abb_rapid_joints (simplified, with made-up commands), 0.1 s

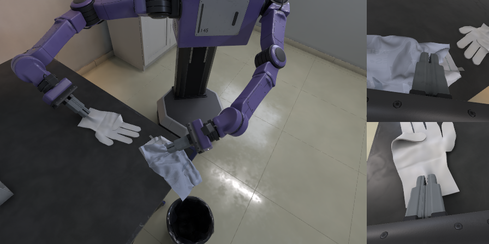R joints 125 111 54 84 101 94 -113, 403 -548 750, 44 64 -64, 83 -56 0, 3. L joints 69 -13 110 37 101 48 -66, 595 -267 769, 10 -91 -40, -97 -18 16, 2. Torso joints 553. Camera 884 -335 1342, -55 18 -82, 19 98 9
T_ROB_R: MoveAbsJ [125.3,110.7,54.4,84.2,100.6,94.0,-113.3], v10, fine, tool0;
T_ROB_R: g_MoveTo 3.2;
T_ROB_L: MoveAbsJ [69.3,-13.3,109.8,37.5,101.0,47.8,-65.9], v10, fine, tool0;
T_ROB_L: g_MoveTo 1.6;
Set_torso [553.0];

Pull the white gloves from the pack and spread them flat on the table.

T_ROB_R: MoveAbsJ [124.2,108.1,54.0,75.7,100.4,100.5,-122.6], v400, fine, tool0;
T_ROB_R: g_MoveTo 3.7;
T_ROB_L: MoveAbsJ [69.5,-13.4,110.3,36.1,101.5,48.8,-67.6], v60, fine, tool0;
T_ROB_L: g_MoveTo 3.3;
